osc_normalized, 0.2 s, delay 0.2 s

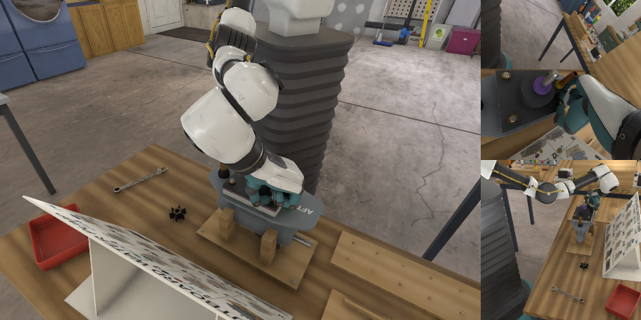R 512 -399 191, 0 0 -100, 20 98 0, 3, tips 17 33 105, 23 60 107, 6 43 71, -10 40 63, -22 39 57. Base. Camera 797 -609 562, -71 35 -61, 44 90 1

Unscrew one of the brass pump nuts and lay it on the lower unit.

[-0.004, -0.002, 0.003, 0.001, -0.002, -0.436, 0.97, 0.006, 0.025, 0.001, -0.019, -0.016, 0.000, 0.000, 0.000, 0.015, 0.000, -0.003, 0.022, 0.003, -0.003, 0.020, 0.000, 0.000, 0.000]
